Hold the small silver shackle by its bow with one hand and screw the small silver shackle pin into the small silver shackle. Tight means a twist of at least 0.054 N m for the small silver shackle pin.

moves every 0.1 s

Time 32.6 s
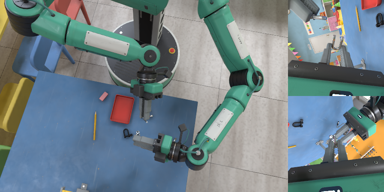C575 R499686282495550414573442462010e415633351 L492692263405519526506591458023e599694323

R493487498496489515500
R493488498495489515500
R493488498495489515500
R494487498496490516500
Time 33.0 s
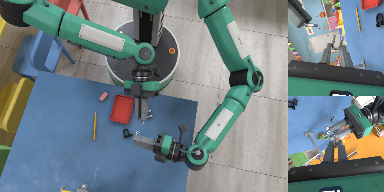C575 R497681281499544410589460479010e413625353 L492692263405519526506591458023e599694323

R494487498496490515500
R494488498496489515500
R494491498496489515500
R496495497496490515500
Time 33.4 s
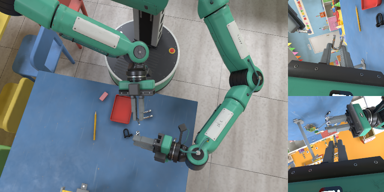C575 R494677279504539408598481496010e412617357 L492692264405519526507591458023e599694323

R497505494496491513500
R499513491496492510500
R500516491497495507500
R500512494499497505500
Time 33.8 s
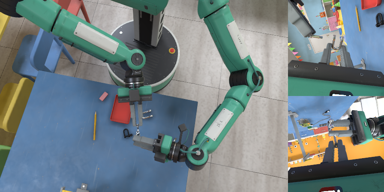C575 R494683275508536407600495507010e413618356 L492692263405519526507591458023e599694323

R501506499
hold
R499499502
hold
R499499501
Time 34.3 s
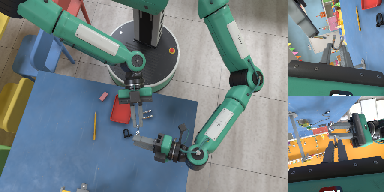C575 R494684275508536407600496507010e414618356 L492692264405519526507591458023e599694323

R498500501
R498502501500499499500
R497504501
R497505500501499499500
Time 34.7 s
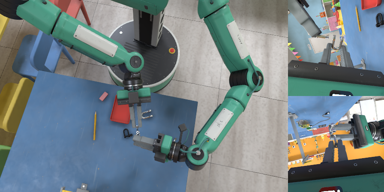C575 R493685275509536407600495508010e412619356 L492692263405519526507591458023e599694323

R498503500
R499501501500500499500
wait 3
R500499501
R500500501
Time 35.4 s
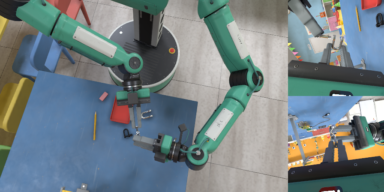C575 R493686274510537407599494509010e412620355 L492692264405519526507591458023e599694323

R501501501
R500501501
R500501501
R499501500
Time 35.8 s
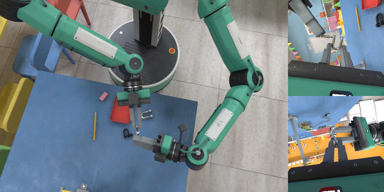C575 R494687274510537407599494509010e412621355 L492692263405519526507591458023e599694323

R500502500
R500503500
R500503499
R499503499
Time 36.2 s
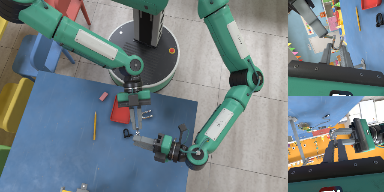C575 R494689273510537408599494509010e413622354 L492692264405519526507591458023e599694323

R499503500
R499502500
R500502500
R500502500
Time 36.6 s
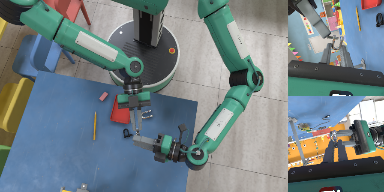C575 R494690273510537407599494509010e413624354 L492692263405519526507591458023e599694323

R499502500
R499502500
R499502500
R499502500
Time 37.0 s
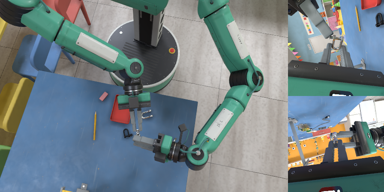C575 R494691272510536407599494509010e413625353 L492692263405519526507591458023e599694323

R499498501
hold
hold
hold
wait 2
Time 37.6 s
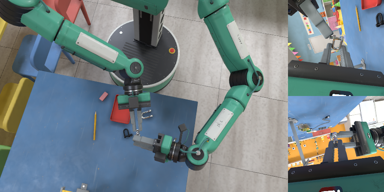C575 R494691272510537408599494509010e413624354 L492692263405519526507591458023e599694323

R499499501500500500510
R499499501500500500508
L500499501
R500499502
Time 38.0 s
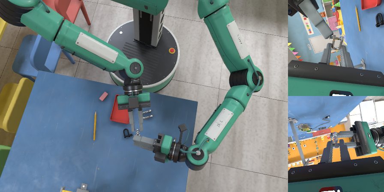C575 R494691272510537408599494509018e413624354 L492692263405519526507591458023e599694323

hold
hold
R499498502501500500500
R499496502504500501500
R499495503508500501500
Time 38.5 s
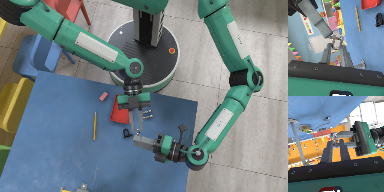C575 R494691272510539409600495508018e413623354 L492692263405519526507591458023e599694323

R500497503512499501500
R500498502515499501500
R500498501516499502500
R500498501516499502500
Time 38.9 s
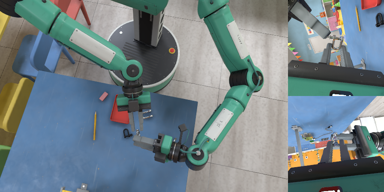C575 R494690273510558419600495508018e414617356 L492692263405519526507591458023e599694323

R500498501516499502500
R500498501516499501500
R499498501516499501500
R499498501516499501500
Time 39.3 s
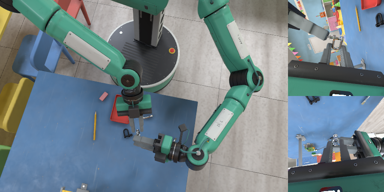C575 R494690272509576435600495508018e416615357 L492692263405519526507591458023e599694323

R499498501516499502500
R500499501516499502500
R500499502514499501500
R500499502511499501500
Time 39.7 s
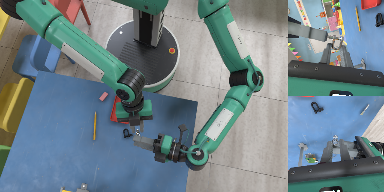C575 R494690272508589454600495508018e418619354 L492692263405519526507591458023e599694323

hold
R499499501502500500500
hold
hold
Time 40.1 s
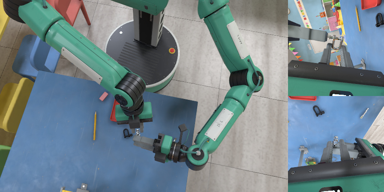C575 R494690272508591460600495509018e419621354 L492692263405519526507591458023e599694323

hold
R500499502499500500495
hold
hold
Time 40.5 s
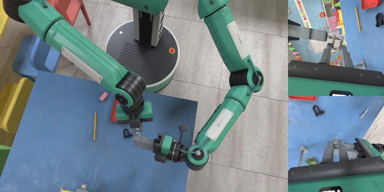C575 R494690272508591459600495509013e419621354 L492692263405519526507591458023e599694323

hold
R499499501500500500487
hold
hold
hold
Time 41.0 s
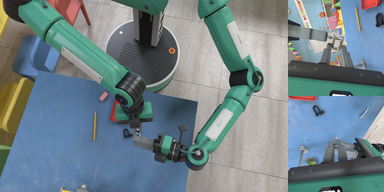C575 R494690272508591459600495509009e419621354 L492692263405519526507591458023e599694323

R500499502500504499500
R500499502502520492500e505498500
R500499501504536484500
R499499501504544480500
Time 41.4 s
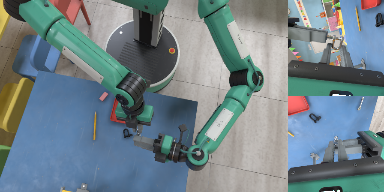C575 R494690272507591460594480472009e420620354 L492692263405519526506591458023e599694323

R499499502504546480500
R499499502505546480500e507496501
R500499502505544481500
R500499502503533485500
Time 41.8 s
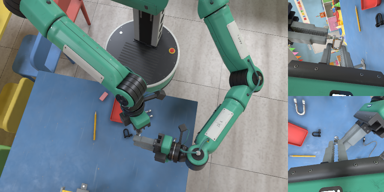C575 R494690272507591460548462421010e422617355 L492692263405519526506591458023e599694323

R500499502502522490500
R499499502502516493500
R500499502502515494500
R500499502501515494500
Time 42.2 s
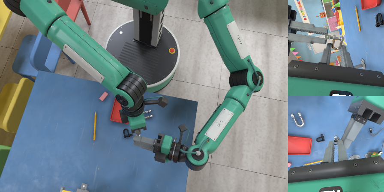C575 R494690272507592460522460411010e422616355 L492692263405519526506591458023e599694323

R500499502501517492500
R500499502503528487500
R500499502504536484500
R500499502503525489500
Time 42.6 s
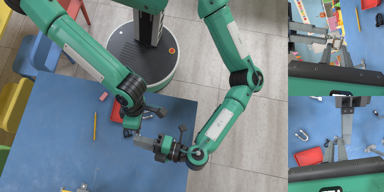C575 R494690272507592461476463410010e423615356 L492692263405519526506591458023e599694323

R500499502501509496500
hold
hold
R499499502500498501510
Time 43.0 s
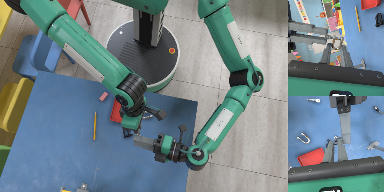C575 R494690272507592461473464411010e423615356 L492692263405519526506591458023e599694323

R500499502499494502506e503501499
R500499501498483507500
R499498501497471513500
R498499501496463516500
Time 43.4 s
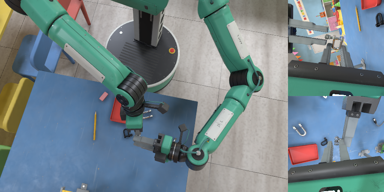C575 R494690272507592460507460409016e423615356 L492692263405519526507591458023e599694323

R498499501496459518500
R499499501496458518500
R499499501495458518500
R499498501495459518500e499505498
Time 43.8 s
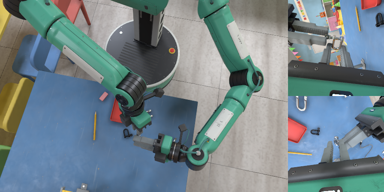C575 R494690272507591459569466436016e421618355 L492692263405519526507591458023e599694323

R499498501496463516484
R499499501498476511500
R499500501499493503500
R500499502502517493500
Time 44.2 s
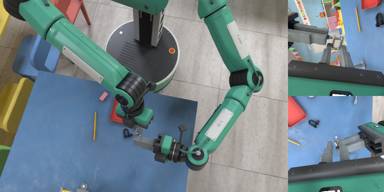C575 R494690272507591459586473456015e420619354 L492692263405519526507591458023e599694323

R499498502504537484500
R500499502504546480500
R499499502504547479500e506495501
R499499502505547479500
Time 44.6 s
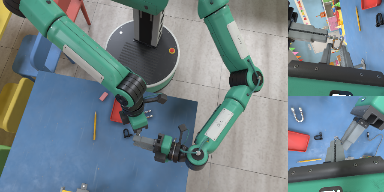C575 R494690272507591460529460413002e422617355 L492692263405519526506591458023e599695323

R499499502505548479500
R500499501505548479500
R500499502505547480500
R500499502505547480500e509494502
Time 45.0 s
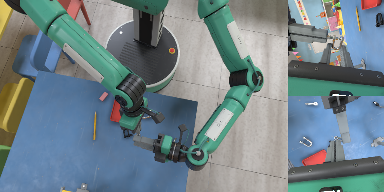C575 R494690272508592461452469418002e423615356 L492692263405519526506591458023e599695323

R499499502505547480500
R500499502505547479500
R500499502505548479500
R500499502505548480500
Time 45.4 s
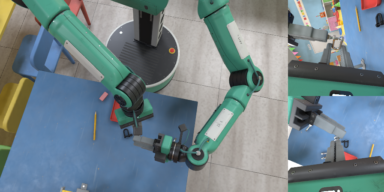C575 R494690272508591460404496471002e426611358 L492692263405519526507591458023e599694323

R500499502505547480500e505500500
R500499502505547479500
R499499502505544480500e501502499
R499499502503527488500
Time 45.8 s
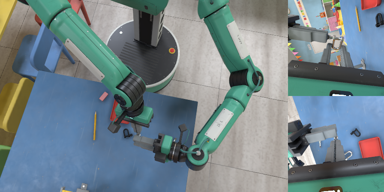C575 R494690272508591460410524536002e428609358 L492692263405519526506591458023e599694323

hold
hold
R500499502500500500500
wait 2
R500499502500498500514
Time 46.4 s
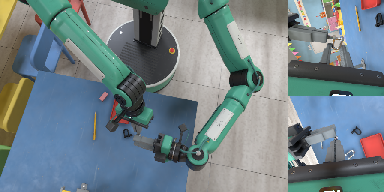C575 R494690272508591460411525539002e428609358 L492692263405519526506591458023e599694323

R499499502500495502500
R499499501498482508500
R499499501497468514500 L499499502
R499499501496459518500
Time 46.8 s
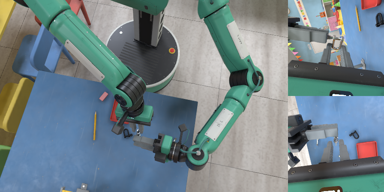C575 R494690272508592461402514513016e426611357 L492692263405519526507591458023e599694323

R499498501495454520500
R499499502495452521500
R499499501495452521500
R499499501495452521500
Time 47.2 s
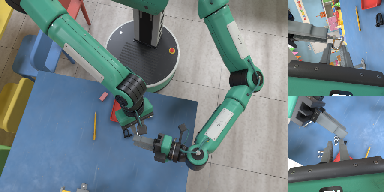C575 R494690272507592461418483446016e423615356 L492692263405519526507591458023e599694323

R499498501495451521500
R499499502495451521500
R499499501495452521500e499507497
R499498501495452521500
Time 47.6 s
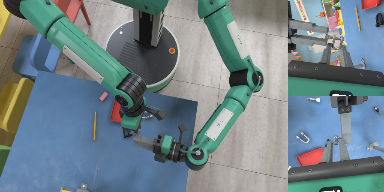C575 R494690272507592461483462409016e421618355 L492692263405519526507591458023e599694323

R500498501495452521500
R499499502495452521500
R499499501495452521500
R499499501496454520500
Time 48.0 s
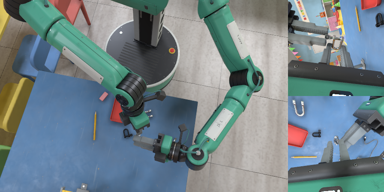C575 R494690272507591460559464428016e420620354 L492692263405519526507591458023e599694323

R499499501496458518484
R499499502497473511500e501503498
R500499502499492504500
R500499502502517493500
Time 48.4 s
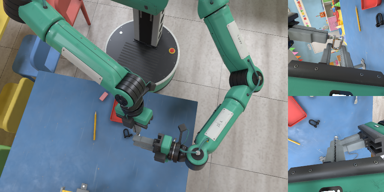C575 R493690272507591460588475459002e419621354 L492692263405519526507591458023e599694323

R500499502504537484500
R499499501504546480500
R500499501504547479500
R500499502504547479500
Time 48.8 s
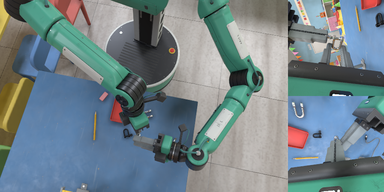C575 R494690272507591460538461416002e420620354 L492692263405519526506591458023e599694323

R500499502505548479500e506496501
R500499502505548479500
R500499501504547479500
R499499501504547479500
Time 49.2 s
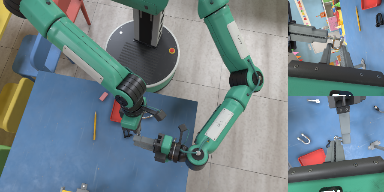C575 R494690272508592461461466414002e421617355 L492692263405519526506591458023e599694323

R499499501505548479500
R499499502505548480500e508494502
R500499501505545481500
R500499501503534486500
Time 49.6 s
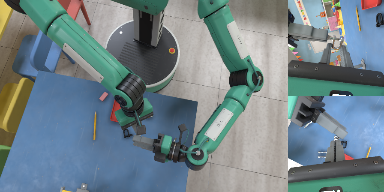C575 R494690272508592461408492461002e423614356 L492692263405519526506591458023e599694323

R499499501502522490500
R498499501502517493500
R498499501502516493500
R499499501501515493500
